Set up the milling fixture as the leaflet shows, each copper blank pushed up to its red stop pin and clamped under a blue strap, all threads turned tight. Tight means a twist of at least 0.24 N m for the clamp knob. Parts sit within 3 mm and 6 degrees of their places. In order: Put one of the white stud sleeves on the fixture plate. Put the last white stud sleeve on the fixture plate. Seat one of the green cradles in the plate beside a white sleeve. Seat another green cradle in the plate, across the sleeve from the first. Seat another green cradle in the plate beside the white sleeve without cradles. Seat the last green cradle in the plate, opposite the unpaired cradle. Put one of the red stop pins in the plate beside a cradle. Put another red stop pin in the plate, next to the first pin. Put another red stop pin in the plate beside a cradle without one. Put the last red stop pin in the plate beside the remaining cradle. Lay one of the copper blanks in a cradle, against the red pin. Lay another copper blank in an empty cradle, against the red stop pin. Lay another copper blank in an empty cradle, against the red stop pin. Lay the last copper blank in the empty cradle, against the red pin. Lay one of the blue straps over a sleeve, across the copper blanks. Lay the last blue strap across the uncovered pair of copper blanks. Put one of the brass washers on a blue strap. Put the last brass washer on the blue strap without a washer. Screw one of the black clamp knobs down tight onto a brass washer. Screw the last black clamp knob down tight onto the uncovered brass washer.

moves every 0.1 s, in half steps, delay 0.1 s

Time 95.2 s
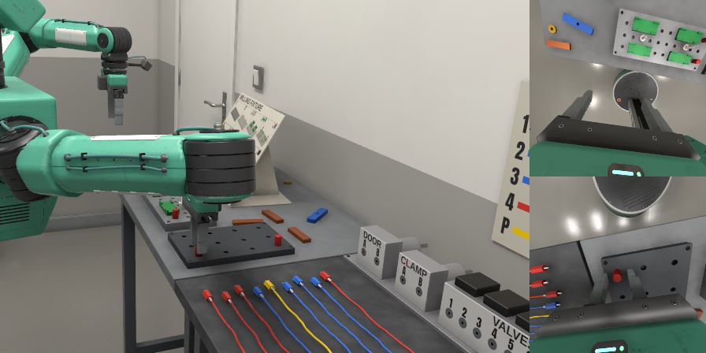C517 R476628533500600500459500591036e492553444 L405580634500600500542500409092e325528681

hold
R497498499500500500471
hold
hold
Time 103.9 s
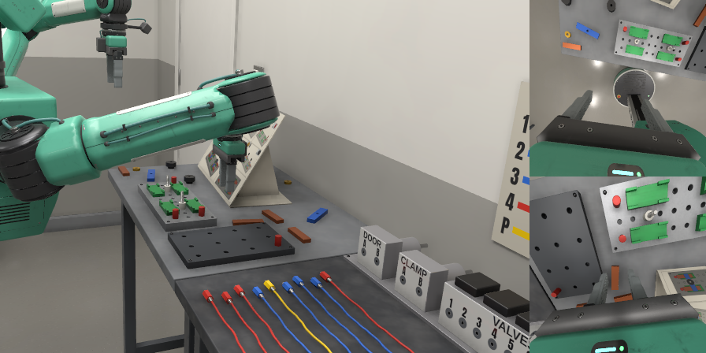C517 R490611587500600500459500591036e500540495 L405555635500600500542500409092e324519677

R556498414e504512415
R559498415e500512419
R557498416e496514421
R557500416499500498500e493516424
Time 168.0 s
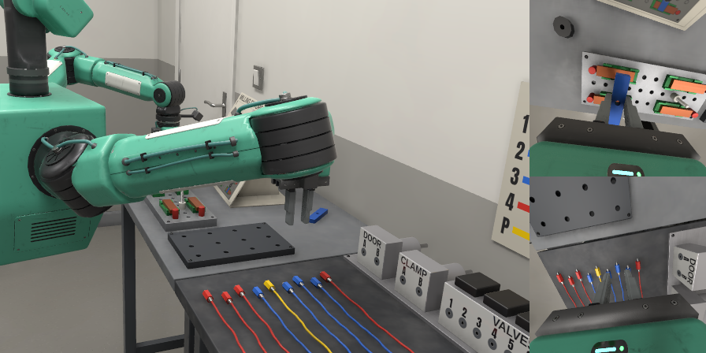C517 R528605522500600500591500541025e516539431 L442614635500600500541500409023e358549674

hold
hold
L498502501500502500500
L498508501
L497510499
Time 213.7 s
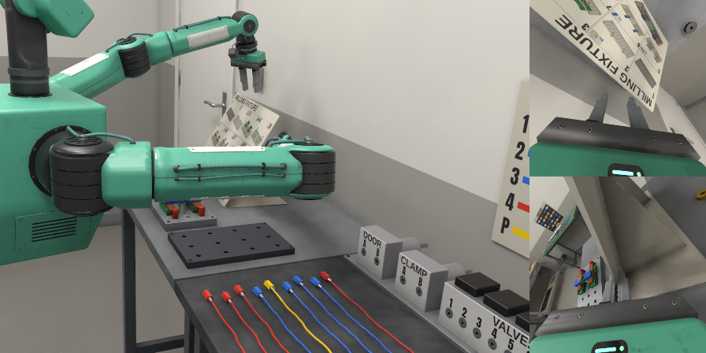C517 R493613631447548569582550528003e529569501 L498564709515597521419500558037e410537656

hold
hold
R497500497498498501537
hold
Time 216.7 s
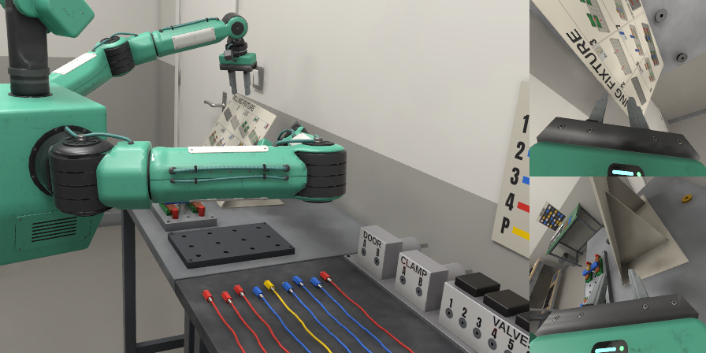C517 R501604618446549569582550528040e532566487 L486567699513598518405507530037e392538665

L426516430485442496500e424508527
L425518433486442497500e433512523
L425518433484442498500e436510517
L426516432487442499500e440508513
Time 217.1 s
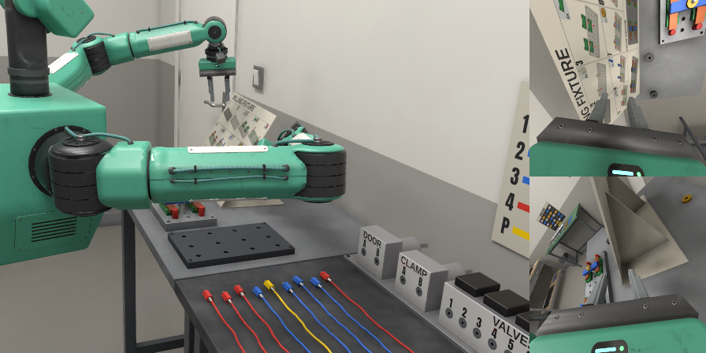C517 R502604618446549569582550528040e532566487 L470571685509599513402511486037e374539670

L424516431487442501500e441510510
L424516431487442501500e445512509
L426516432487442501500e446510506
L426514432487440501500e447508504
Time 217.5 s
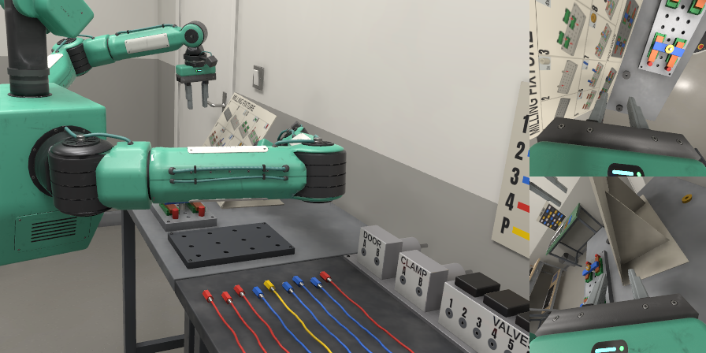C517 R502604618446549569582550528040e532566487 L456574672506599508414509449037e364541672

L426516430488440503500e449512503
L427514434491444504500e452512501
L433514437491448504500e456510500
L444512448491456504500e466506497
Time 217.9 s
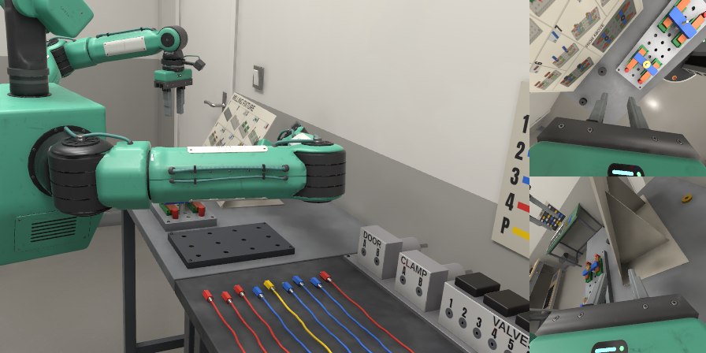C517 R501604618446549569582550528040e532566487 L439578657502600503448503415037e348544672

L459508461493468505500
L477504477497482503500
hold
hold
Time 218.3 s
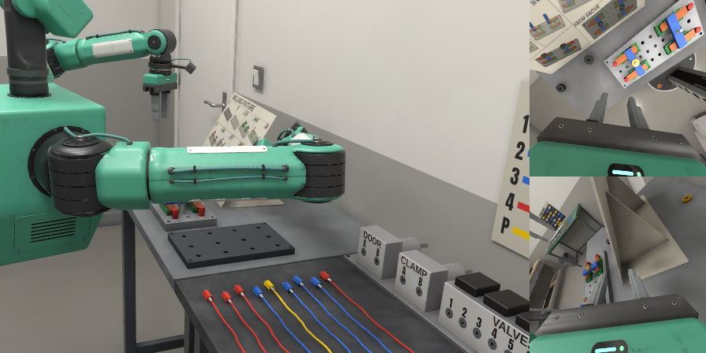C517 R501604618446549569582550528040e532566487 L433580652500600500462500408037e344545672

hold
R498498496
hold
L500496496
L499496494
hold
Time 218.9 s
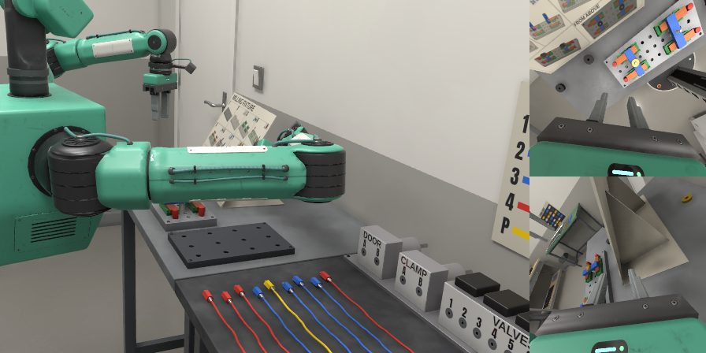C517 R501604618446549569582550528040e532566487 L433580652500600500462500408037e344544672

hold
hold
R499496498e499492503 L499496498
R499490498e500490504 L499492498e504492500
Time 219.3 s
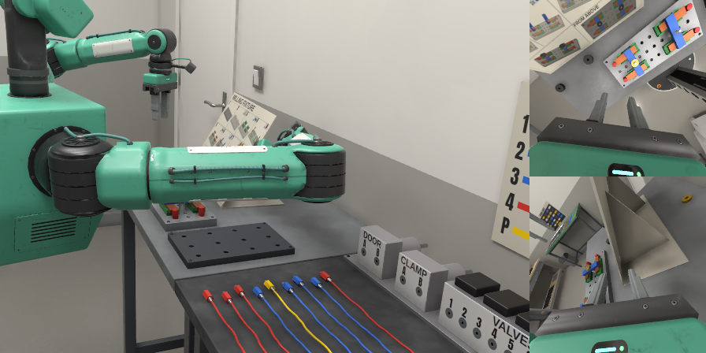C517 R502604618446549569582550528040e532565487 L433580652500600500462500408037e344544672

R498484496e500488504 L498484496e504484500
R498476496e499480503 L498474496e505476502
R500468496e500472504 L500466496e505470502
R499460498e500466504 L498462496e504462500
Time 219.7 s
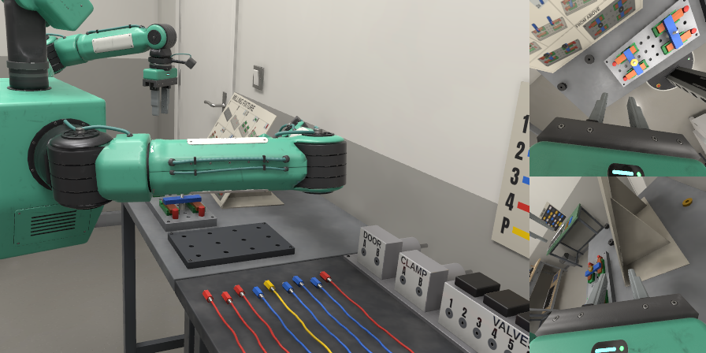C517 R501599618446549569582550528040e532560487 L433574652500600500462500408037e345539672

R499456498e500464504 L499456498e504460500
R499448498e499458503 L499448498e506456499
R498450496e499460503 L498450496e506458499
R498460496e499466503 L498460496e505462502
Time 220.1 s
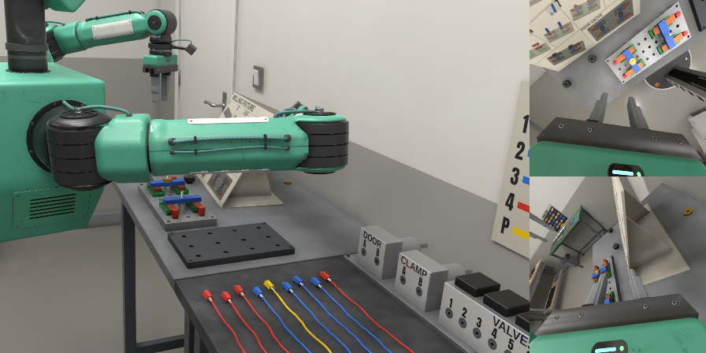C517 R501589618446549569582550528040e531551487 L433564652500600500462500408037e345530672

R498460496e500464504 L500460496e505460502
R501454497e500460504 L501454497e504456500
R499456498e500464504 L499456498e504460500
R498462496e500466504 L498460496e504464500
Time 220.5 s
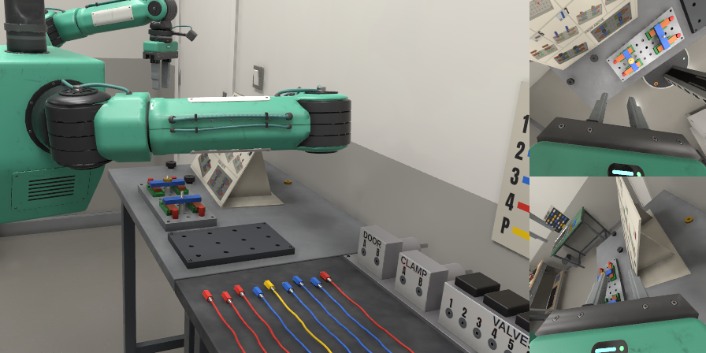C517 R502581618446549569582550528040e531544487 L433556652500600500462500408037e345523672

R498462496e500468504 L498462496e504464500
R498464496e500470504 L498466496e505466502
R498462496e500466504 L498462496e505462502
R499456498e500462504 L498456496e504456500
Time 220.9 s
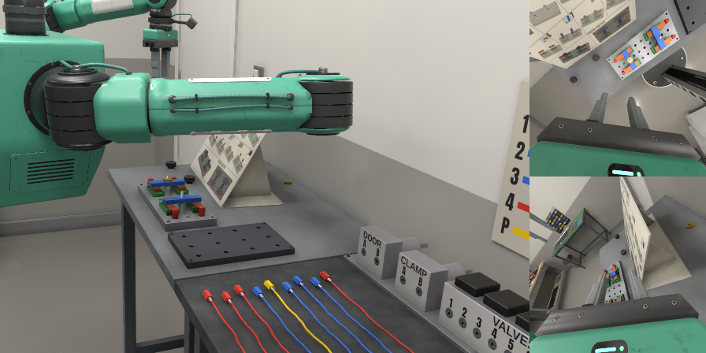C517 R501572618446549569582550528040e532534487 L433547652500600500462500408037e345513672

R499456498e500462504 L498456496e504456500
R498456496e500460504 L499456498e504458500
R498458496e500462504 L499456498e506460499
R500462496e500468504 L498462496e507464501
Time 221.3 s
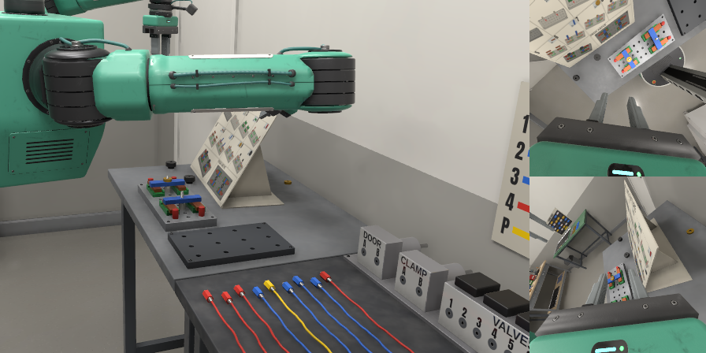C517 R501563618446549569582550528040e531524487 L433538652500600500462500408037e345504672

R498460496e500466504 L500460496e505462502
R499456498e500462504 L500456496e504458500
R499460498e500466504 L498460496e504460500
R498460496e500466504 L498460496e504460500
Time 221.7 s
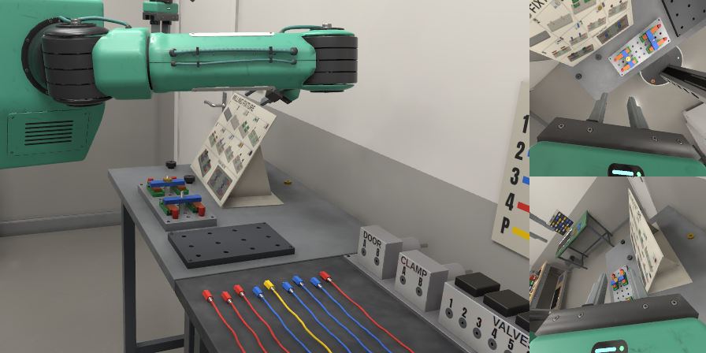C517 R502554618446549569582550528040e531516487 L433530651500600500462500408037e345495672

R498460496e500466504 L499460498e505462502
R498456496e500462504 L499454498e505458502
R500452496e500458504 L498452496e504456500
R498458496e500462504 L498458496e504458500
